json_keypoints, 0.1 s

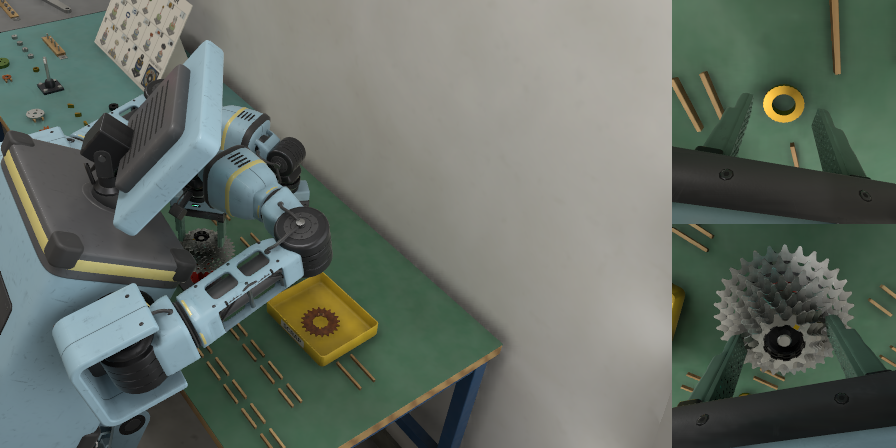R 323 89 154, -1 0 -100, -78 63 1, 74. L 566 170 32, -1 0 -100, 95 -32 -1, 56. Base. Camera -87 -1011 1192, 43 63 -65, 86 -51 7
{"right": {"points": [324.6, 88.9, 273.6, 360.1, 59.2, 153.3, 286.4, 118.2, 154.0]}, "left": {"points": [567.0, 169.5, 152.0, 602.3, 158.0, 31.7, 530.0, 182.0, 32.3]}, "base": [0.0, 0.0, 0.000]}

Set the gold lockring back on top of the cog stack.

{"right": {"points": [324.6, 88.9, 266.9, 355.6, 62.8, 146.6, 290.9, 114.7, 147.2]}, "left": {"points": [567.1, 169.5, 152.0, 602.3, 157.9, 31.7, 530.0, 181.9, 32.3]}}
